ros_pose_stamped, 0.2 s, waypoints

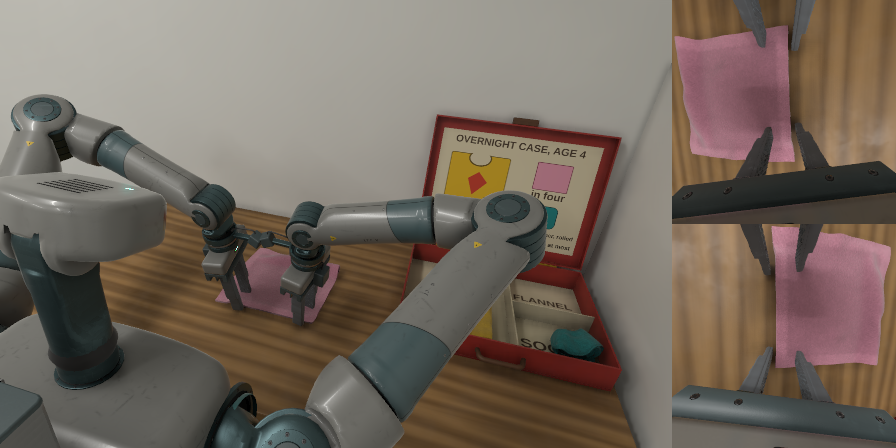R 496 -103 23, 22 9 -97, 97 -16 20, 42. L 496 50 22, 22 -8 -97, -97 -9 -21, 42. Base. Camera -207 -337 651, 85 21 -48, 27 -96 6
right_pose: {position: {x: 0.4963, y: -0.1032, z: 0.0233}, orientation: {x: 0.752, y: 0.649, z: 0.111, w: 0.039}}
right_gripper: {position: 0.0415}
left_pose: {position: {x: 0.4962, y: 0.0499, z: 0.0225}, orientation: {x: -0.732, y: 0.672, z: -0.109, w: 0.043}}
left_gripper: {position: 0.0417}
base: {forward: 0.0000, left: 0.0000, turn_left: 0.000}

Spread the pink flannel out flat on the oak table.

right_pose: {position: {x: 0.4976, y: -0.1029, z: 0.0658}, orientation: {x: 0.754, y: 0.655, z: 0.049, w: -0.014}}
right_gripper: {position: 0.0416}
left_pose: {position: {x: 0.4974, y: 0.0505, z: 0.0652}, orientation: {x: -0.734, y: 0.678, z: -0.048, w: -0.013}}
left_gripper: {position: 0.0418}
base: {forward: 0.0000, left: 0.0000, turn_left: -0.001}
